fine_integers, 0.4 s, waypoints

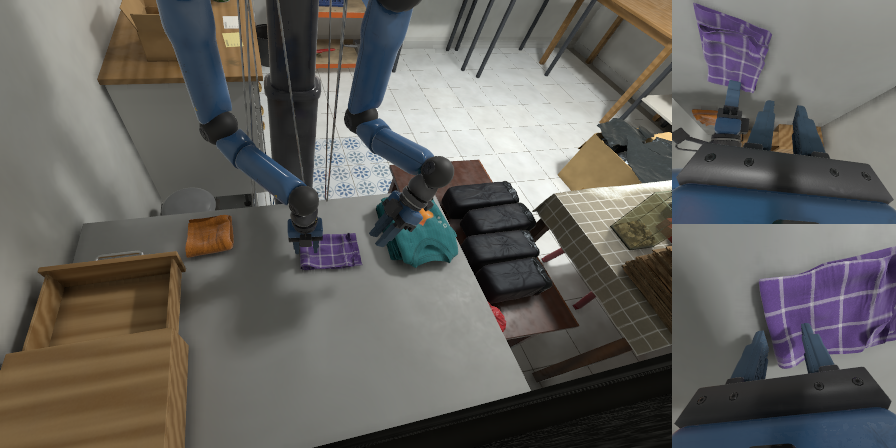R 324 33 36, 0 6 -100, 0 100 6, 45. L 384 217 179, 27 -51 -82, 95 27 15, 27. Base. Camera 854 -11 900, -58 13 -81, 9 99 10
32396,3272,3631,60,-31377,-868,4475,38413,21729,17949,15945,20059,-3242,2658,0,0,0

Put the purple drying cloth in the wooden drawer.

32396,3272,1431,-38,-31438,-806,4475,38376,21822,17917,15944,20059,-3245,2658,1,0,3
